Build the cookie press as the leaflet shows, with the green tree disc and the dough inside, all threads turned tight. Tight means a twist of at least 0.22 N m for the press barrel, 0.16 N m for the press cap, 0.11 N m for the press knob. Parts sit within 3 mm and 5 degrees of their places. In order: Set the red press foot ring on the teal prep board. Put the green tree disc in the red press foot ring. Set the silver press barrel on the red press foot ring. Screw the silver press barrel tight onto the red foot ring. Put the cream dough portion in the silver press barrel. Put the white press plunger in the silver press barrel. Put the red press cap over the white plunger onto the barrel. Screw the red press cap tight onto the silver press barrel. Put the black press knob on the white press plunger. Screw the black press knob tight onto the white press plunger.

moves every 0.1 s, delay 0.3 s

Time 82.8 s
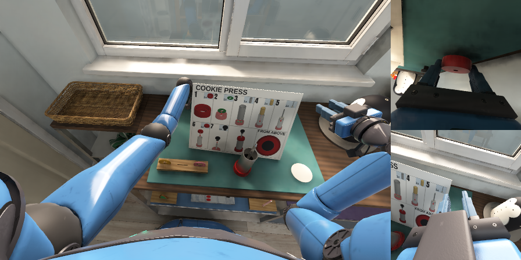C554 R607596345493537593593468520030e584645267 L527662416566571525464500593065e467611324

L473460493
L469460489
L471461488
L477468489
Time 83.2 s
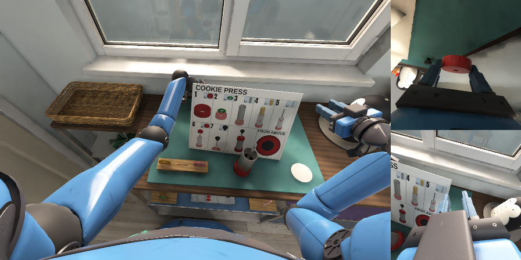C554 R607596345493537593593468520030e584645267 L519646415566571525465500594065e463615322

L484477491
L492488495
L498496499
hold
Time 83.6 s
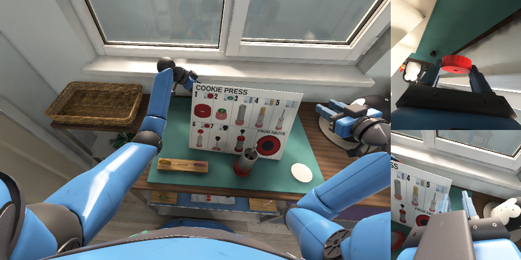C554 R607596345493537593593468520030e584645267 L509632410566571525465500594065e458618321

hold
hold
R500496500 L499497500
R500491500e500492500 L500492500e500493500
R500487499e499486498 L500486500e500486499
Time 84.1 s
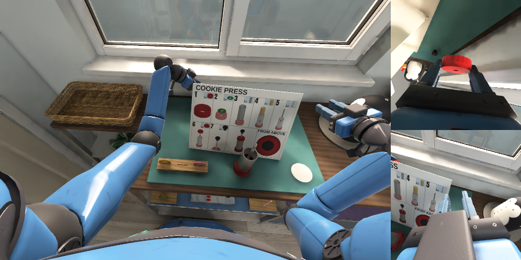C554 R607596345493537593593468520030e584645267 L509631410566571525465500594064e458618321

R500482499e499482499 L500481499e500482499
R499477499e502479502 L499478499e500481500
R499474500e504477504 L500475499e500479501
R500478500e502479501 L500477500e500479500
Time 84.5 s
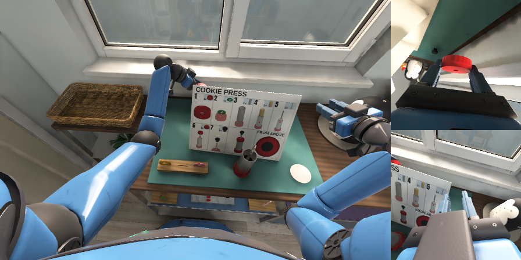C554 R607596345493537593593468520030e584644267 L508631410566571525465500594064e458617321

R500481500e500480499 L500480500e500480500
R500480500e500480499 L500480500e500481500
R500479500e501480500 L500479500e500480500
R500480499e500481499 L500480500e500481500
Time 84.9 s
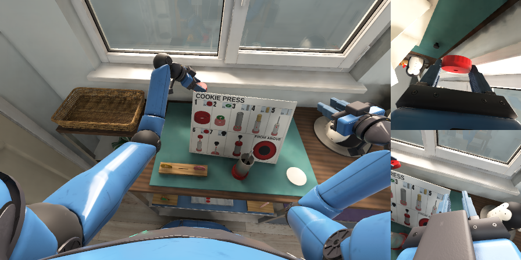C554 R607594345493537593593468520030e585643268 L508630410566571525465500594064e458617322

R500480499e500481500 L500480500e500481500
R500481500e500481500 L500481500e500481499
R500480500e500480500 L500480500e500481499
R500480500e500480500 L500480499e500481499
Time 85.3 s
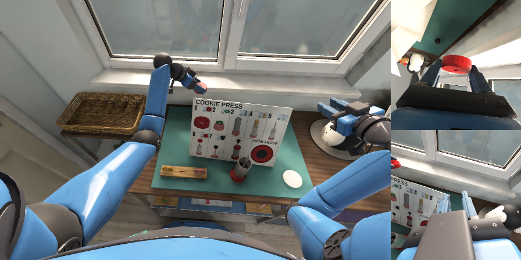C554 R607594345493537593593468520030e585643268 L508630410566571525465500594064e458616322

R500481499e499481499 L500481499e500481499
R500481499e499481499 L500481500e500481499
R500479500e500480500 L500479500e500480500
R500479500e500479500 L500479500e500480500
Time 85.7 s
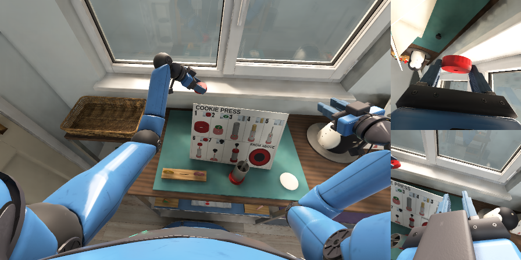C554 R607594345493537593593468520030e585643268 L508630410566571525465500594064e458617322

R500480500e500480500 L500479500e500480500
R500481500e500481500 L500480500e500481499
R500481500e500481500 L499481499e500482499
R500483499e498482498 L499484499e500483498
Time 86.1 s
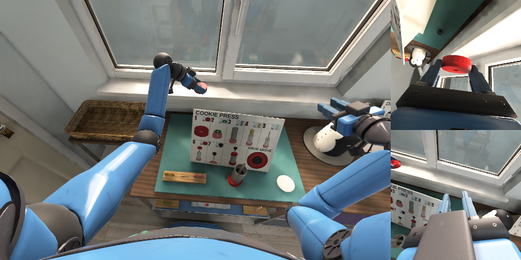C554 R607594345493537593593468520030e585643268 L509630410566571525465500594064e458616322

R500488499e495485495 L500488500e500484498
R500494500e496492496 L500494500e500491499
hold
hold
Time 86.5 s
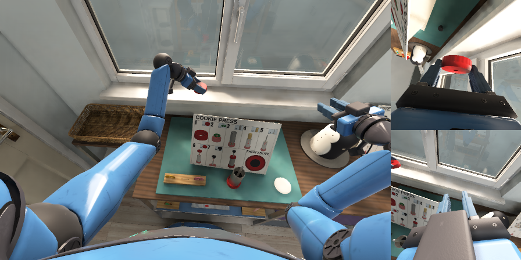C554 R607595345493537593592468520030e584644267 L508630410566571525465500594064e458617321

R500499500
hold
R499499499500500500540
R498502503500498491540
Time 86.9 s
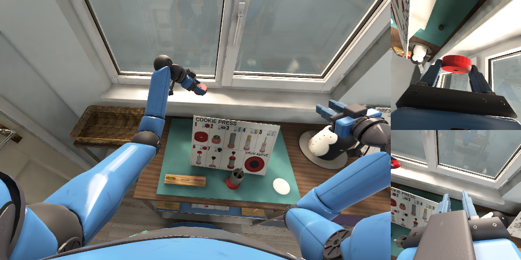C554 R607596345493537593593468520030e584645267 L508632410566571525465500594064e458618321

R496508510501495479540
R491516520501493468540
R485524529500492461540
R480530531499491457530
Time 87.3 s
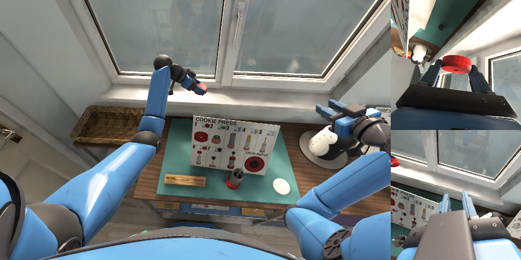C554 R607597347494537593588458522042e581646267 L508631410566571525465500594064e458618321

R476532527498490456500
R473532521497490456500 L503494492500501500500
R470532514496491456500 L509486481500502500500
R468533504494491456500 L517487467500504500500
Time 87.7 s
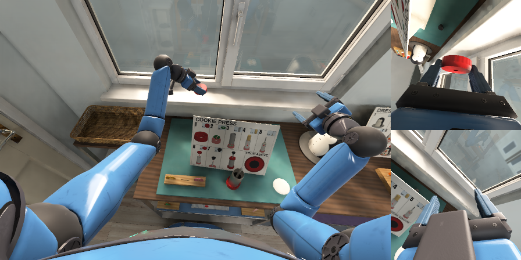C554 R600609359505539592545417532094e568650264 L508631410566571525465500594064e458618321

R467533496492490457500 L524494453500505500500
R467532487492490459500 L527503446500504500500
R467532480491491461500 L528508445500504500500
R468533473490491464500 L527511446499505500500
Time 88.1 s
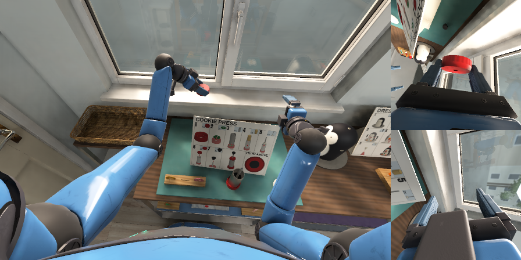C554 R586624364518539590479412542094e557653251 L514627399567571522469500595064e461625315

R470534469490492467500 L526513447499504500500
R472535466491493470500 L527515446500504500500
R474537465491494474500 L527516447500504499500
R478540464492495477500 L526517448499504500500
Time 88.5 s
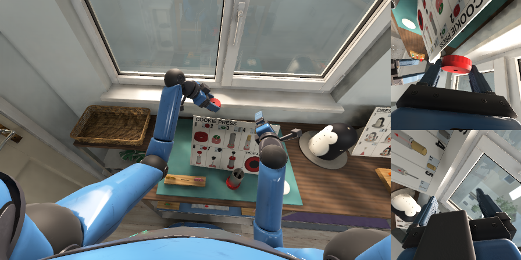C554 R572638354529539588429447547094e555653230 L525631375568571518475500597064e465637300

R481542465492495480500 L526518448500504500500
R483545468493496485500 L526520449500504500500
R485549471496498490500 L525521450499504500500
R488552475498499495500 L524524451500504500500
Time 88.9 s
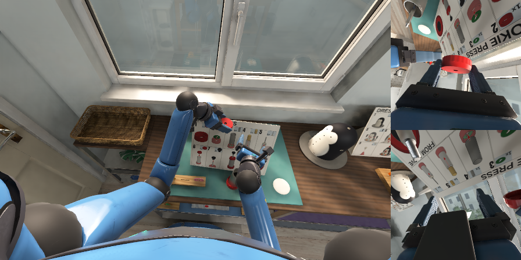C554 R561656339536538585411486544094e565649213 L537639352569571515480500598064e466645284

R490554479 L523527453500504500500
R492556484 L518528463500504499500
R495556488 L512527476500504499500
R497550493499500500500 L506519487
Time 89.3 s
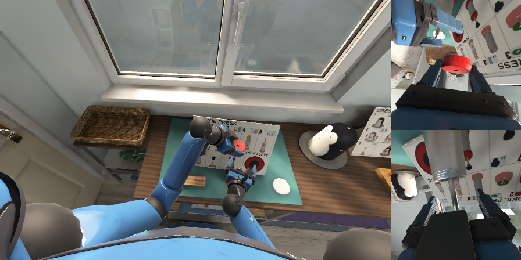C554 R554678326539537584409500542094e575646211 L548649329569571511485499599064e463650269

R498540497 L501508496
R499525499
hold
R500501500
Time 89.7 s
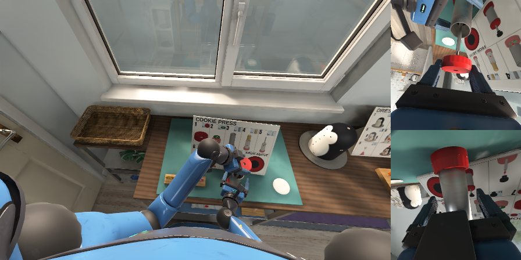C554 R552701322539537584409501541094e575648216 L553659319570571508490499599064e460652264

hold
hold
R500505500
R500514501501500500500
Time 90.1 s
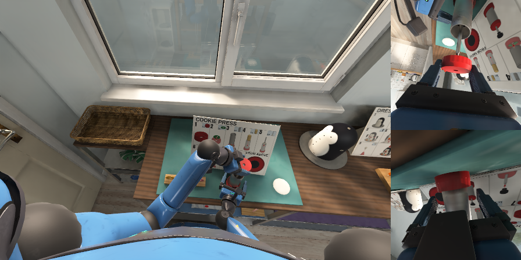C554 R552706322538538584409500541094e574648216 L552659319570571508490499599064e460652264

R500518501
R500517500
R500512500
hold
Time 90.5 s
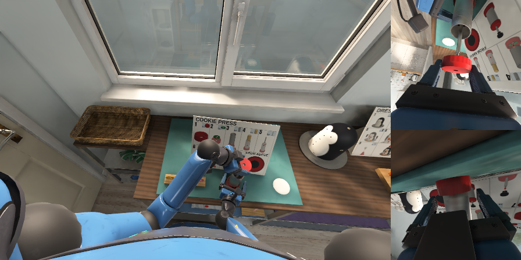C554 R552710322538537585409500541094e573649218 L552659320570571508490499599064e460652264

hold
R500500499
hold
R500500500500499500460
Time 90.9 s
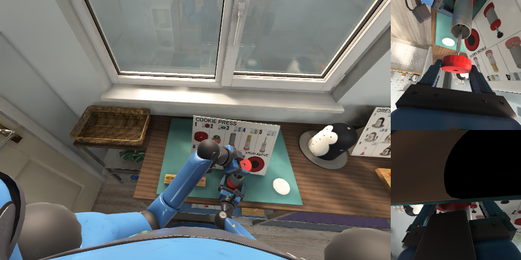C554 R552714322538537585409500541094e572650220 L552659320570571508490499599064e461652264

R500500500500499500460
R500500500500500500460
hold
R500499500500500500460
R500499500500500500490
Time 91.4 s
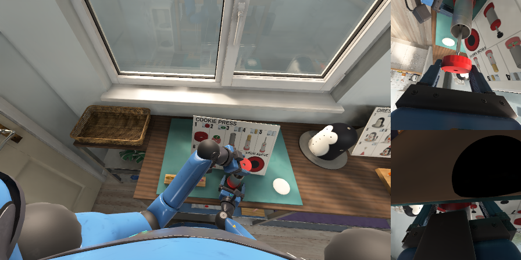C554 R552714322538537585409500541086e572649219 L552659320570571508490499599064e460652264

R500499500500500500490
R500499500500500500490
hold
hold
hold
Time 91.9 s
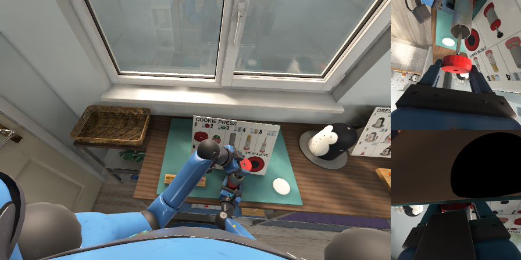C554 R552714322538537585409500541070e572649219 L552659320570571508490500599064e460652264

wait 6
R500498500 L500511499
L500523499500501501500
L500527499
L500526500
L500526500
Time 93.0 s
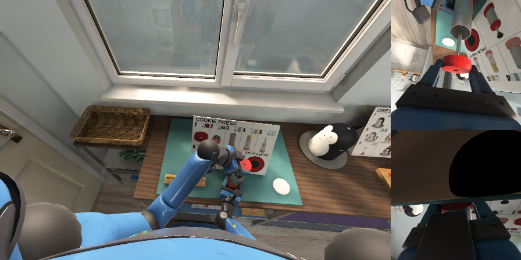C554 R552714322538537585409500541070e572649219 L552662319570571507490500599064e459652262

L500526499
L500523499
L499518499500501500500
L499509499500509500500
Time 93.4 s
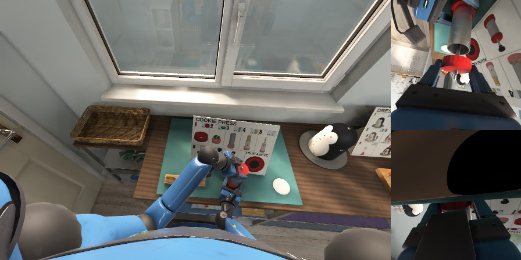C554 R552714322538537585409500541070e572649219 L553674319570571507491499600064e457653260

L500503499500519500500
R499498500 L500502499500525501500
L500502499500528501500
L500502499500529500500
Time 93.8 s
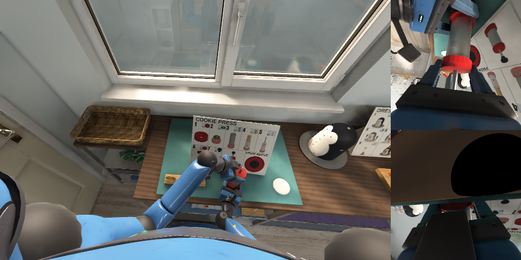C554 R552714322538538585409500541070e572649219 L553680319571571500500500600064e459652263

L500502498500529500500
L499502498501526501500
L499502499501521501500
L499501499500512500500
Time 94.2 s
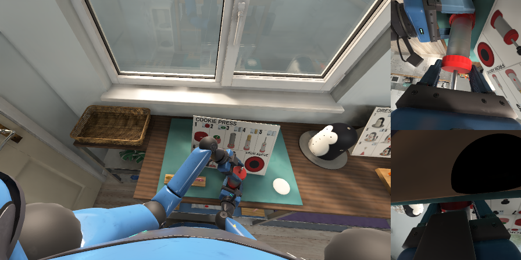C554 R552714322538538584409500541070e572649219 L553680319564571470542500591064e467648276

hold
hold
L500501499501500501515
hold
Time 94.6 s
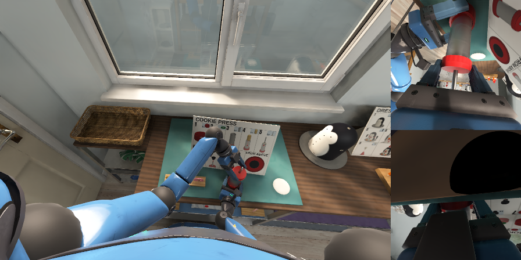C554 R552714322538538584409500541070e572649219 L552680318555571455563500577064e471645281

L500501500500500500500
hold
L500500500501500501500
L500501499507500509500
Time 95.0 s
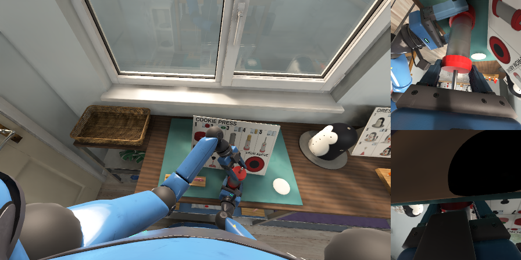C554 R552714322538537585409500541070e572649219 L552681318554571456563500577077e471645281

L500502500513500516500
L500501501516500519500
L499501501516500520500
L498501501516500520500
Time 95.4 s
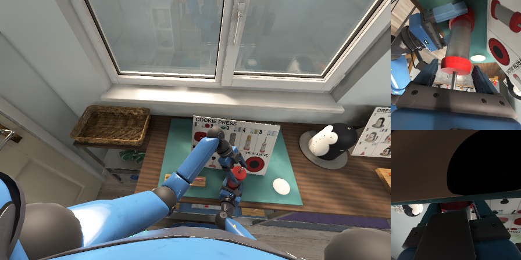C554 R552714322538537585409500541070e572649219 L552681318548579461563500577079e474644280

L498501501516500520500
L498500501516500520500
L498499501515500518500
L499499500509500511500
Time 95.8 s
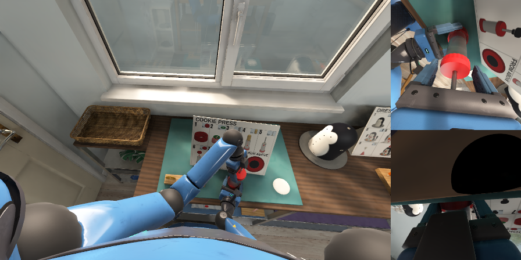C554 R552714322538537585409500541070e572649219 L552682319521596483563500577079e481642278

L500499500503500504500
hold
hold
hold
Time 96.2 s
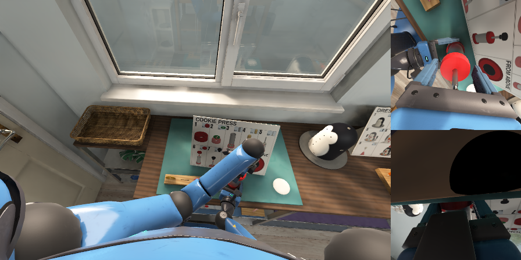C554 R552714322538537585409500541070e572649219 L551682319500600500563500577079e486641276

L500500499500500500460
L500500499500500500460
L500500499500500500460
hold
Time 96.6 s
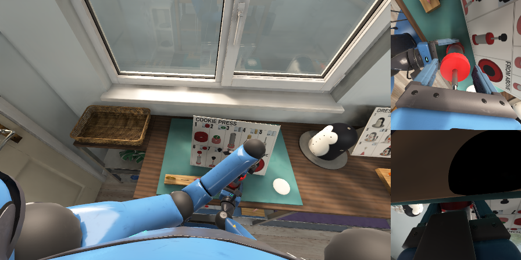C554 R552714322538537585409500541070e572649219 L551682319500600500563500577079e487640276

L499499500500500500460
L500499500500500500460
L500499500500504500490
L500500499500524500490
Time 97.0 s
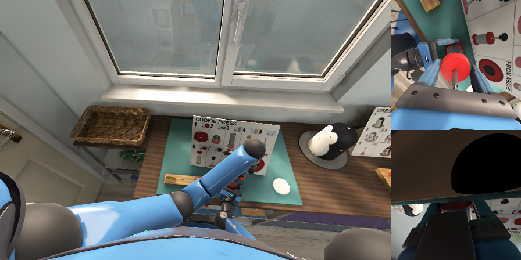C554 R552714322538537585409500541070e572649219 L551682319499600500563500578065e486641276

L499500499500545499490
L499500499499554500500
L499500499499551500500
L499499499500531500500
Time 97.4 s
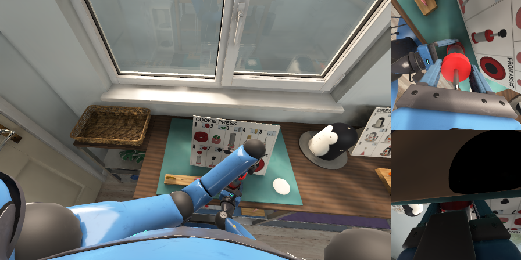C554 R552714322538537585409500541070e572649219 L551682319500600500581500559064e486641276

L499500499500511500500
hold
hold
hold
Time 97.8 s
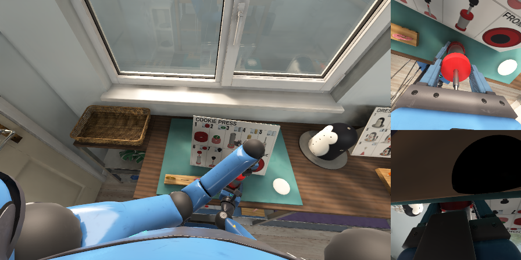C554 R552714322538537585409500541070e572649219 L551682319500600500600500503064e486641276

hold
L500499499500500500515
hold
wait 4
L499500500500487500500
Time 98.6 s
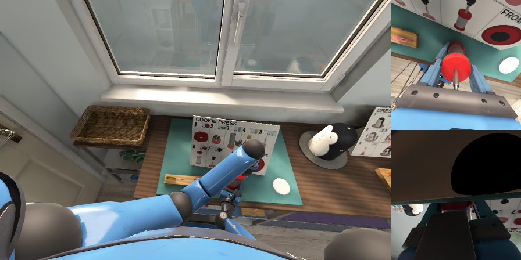C554 R552714322538537585409500541070e572649219 L551682319500600500600500503075e486641276

L499500500500465500500
L500500500500451500500
L500499500500447500500
L500499500500446500500
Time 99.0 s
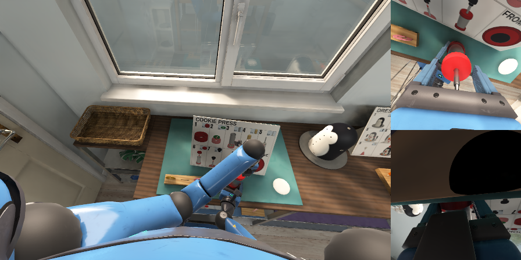C554 R552714322538537585409500541070e572649219 L551682319500600500598500519079e486641276

L500500500500445500500
L500500500500446500500
L500500499500446500500
L500499499500446500500
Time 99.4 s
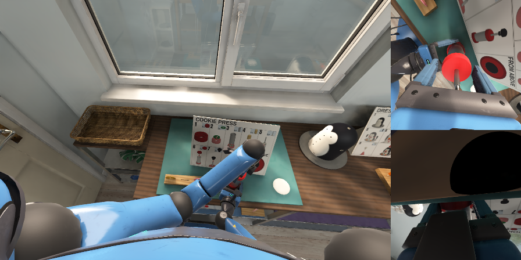C554 R552714322538537585409500541070e572649219 L551682319500600500553500585079e486641276

L500499500500446500500
L500500500500446500500
L499500500500446499500
L499500500500446499500
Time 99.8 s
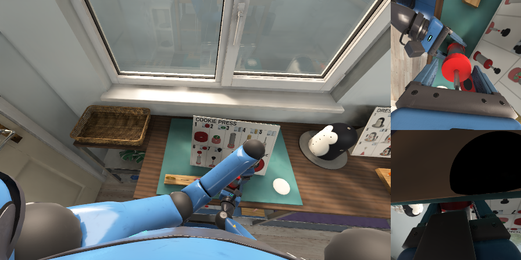C554 R552714322538537585409500541070e572649219 L551682319500600500473500596079e486641276

L500500499500446500500
L500499499500446500500
L500499500500446500500
L500500500500446500500
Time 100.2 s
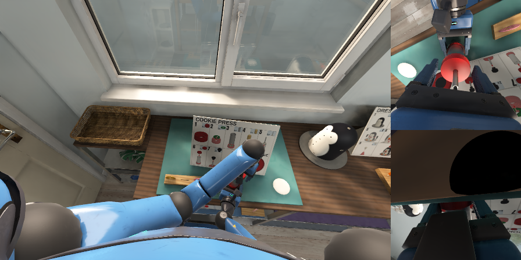C554 R552714322538537585409500541070e572649219 L551682319500600500410500544079e486641276

L500500500500445500500
L500500500500446499500
L499499500500446499500
L499499499500446500500
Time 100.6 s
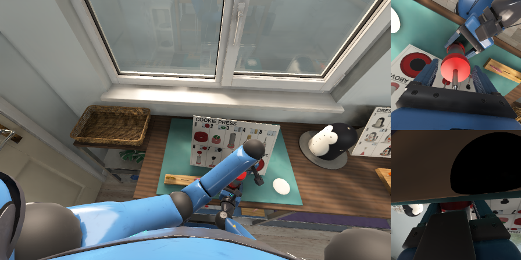C554 R552714322538537585409500541070e572649219 L551682319500600500407500463079e486641276

L500500499500446500500
L500500499500446500500
L500500500500446500500
L500499500500458500500
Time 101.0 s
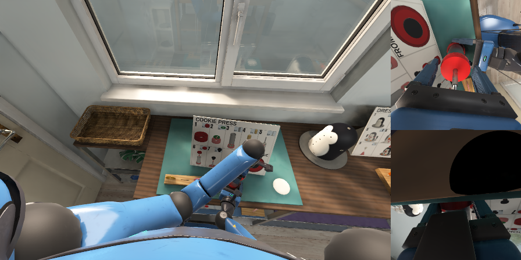C554 R552714322538537585409500541070e572649219 L551682319500600500465500406079e486641276

L500499500500481500500
L500500500500496500500
hold
hold
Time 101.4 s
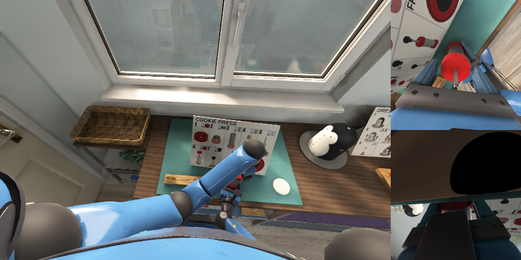C554 R552714322538537585409500541070e572649219 L551682319500600500533500405079e486641276

L500499499500500500460
L499499499500500500460
L499499500500500500460
L500500500
L500500499500500500460
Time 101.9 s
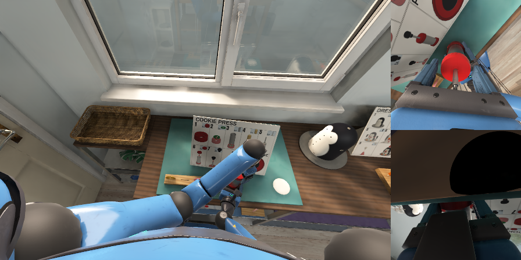C554 R552714322538537585409500541070e572649219 L551682319500600500534500406079e486641276

L500500499500500500490
L500500500500514500490
L500500500500537499490
L500500500500552499500
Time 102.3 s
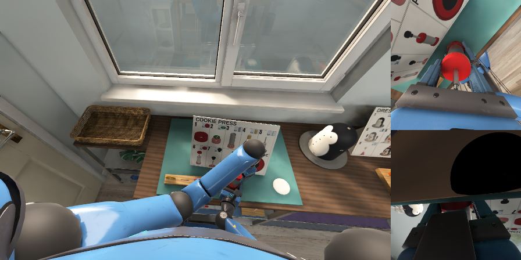C554 R552714322538537585409500541070e572649219 L551682319499600500534500406065e486641276

L500500500500557500500
L500500500500558500500
L500500500500558500500
L500500500500558500500
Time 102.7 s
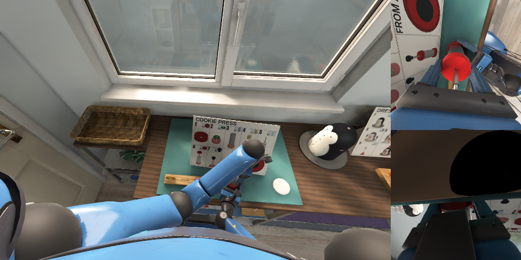C554 R552714322538537585409500541070e572649219 L551682319500600500464500407065e486641276

L500500500500558500500
L500500500500558500500
L500500500500558500500
L500500499500558500500
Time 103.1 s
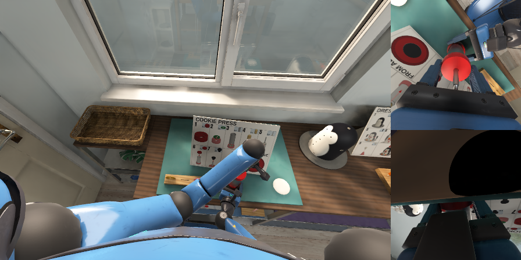C554 R552714322538537585409500541070e572649219 L551682319500600500405500470065e486641276

L500500499500558500500
L500500499500558500500
L500500499500558500500
L500500499500558500500
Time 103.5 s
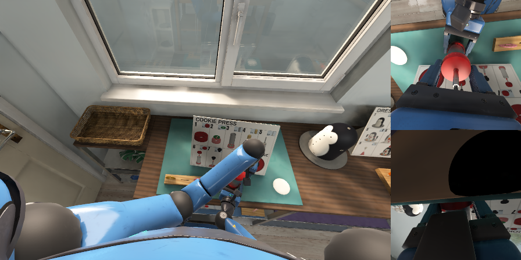C554 R552714322538537585409500541070e572649219 L551682319500600500417500555065e486641276

L500500499500558500500
L500500500500558500500
L500500500500558500500
L499500499501558500500
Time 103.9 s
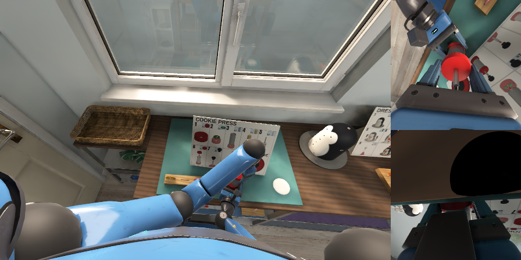C554 R552714322538537585409500541070e572649219 L551682319500600500491500600065e486641276

L499500499501557499500
L499500500500557500500
L500500500500558500500
L500500500500558500500
